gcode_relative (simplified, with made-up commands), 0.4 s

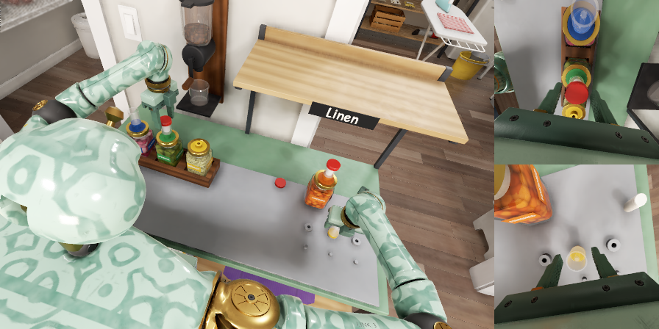R 484 -469 66, 26 -1 -96, -1 -100 0, 55. L 589 153 224, 0 0 -100, 98 -19 0, 54. Base. Camera 0 -220 802, 65 9 -75, 26 -96 11

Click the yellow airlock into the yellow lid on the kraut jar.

T1 G91 G1 X0.2 Y-0.2 Z0.0 A0.0 B0.0 C0.0 S22.7
